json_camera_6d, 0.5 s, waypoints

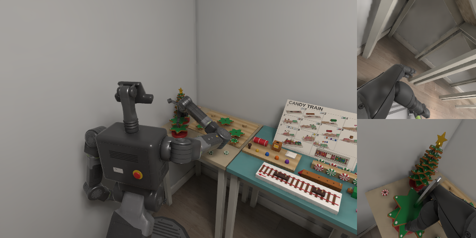R 2 7 1419, -23 83 51, 18 -48 86, 56, tips 15 -1 125, 15 95 126, 6 45 63, -10 42 56, -22 42 51. L -120 589 1372, 86 39 -33, -41 15 -90, 96, tips 15 12 123, 21 -106 124, 4 -106 125, -13 -107 122, -28 -104 102. Base. Camera 1670, -6 -87 -49
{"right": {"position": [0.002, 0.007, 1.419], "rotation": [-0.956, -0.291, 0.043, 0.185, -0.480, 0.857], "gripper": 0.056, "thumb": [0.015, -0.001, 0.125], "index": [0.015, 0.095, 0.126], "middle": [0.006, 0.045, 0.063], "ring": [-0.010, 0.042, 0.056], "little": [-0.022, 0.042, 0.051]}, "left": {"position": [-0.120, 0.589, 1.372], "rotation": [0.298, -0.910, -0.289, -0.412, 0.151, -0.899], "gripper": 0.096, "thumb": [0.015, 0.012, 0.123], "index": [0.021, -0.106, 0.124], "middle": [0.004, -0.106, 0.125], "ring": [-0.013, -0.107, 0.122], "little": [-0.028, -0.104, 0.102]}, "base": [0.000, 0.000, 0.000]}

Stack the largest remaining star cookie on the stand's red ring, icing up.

{"right": {"position": [0.005, 0.039, 1.437], "rotation": [-0.956, -0.291, 0.043, 0.185, -0.481, 0.857], "gripper": 0.041, "thumb": [0.016, 0.021, 0.126], "index": [0.016, 0.074, 0.127], "middle": [0.007, 0.045, 0.063], "ring": [-0.010, 0.043, 0.056], "little": [-0.021, 0.042, 0.051]}, "left": {"position": [-0.120, 0.589, 1.372], "rotation": [0.298, -0.910, -0.289, -0.412, 0.151, -0.899], "gripper": 0.096, "thumb": [0.015, 0.012, 0.123], "index": [0.021, -0.106, 0.124], "middle": [0.004, -0.106, 0.125], "ring": [-0.013, -0.107, 0.122], "little": [-0.028, -0.104, 0.102]}, "base": [0.000, 0.000, 0.000]}
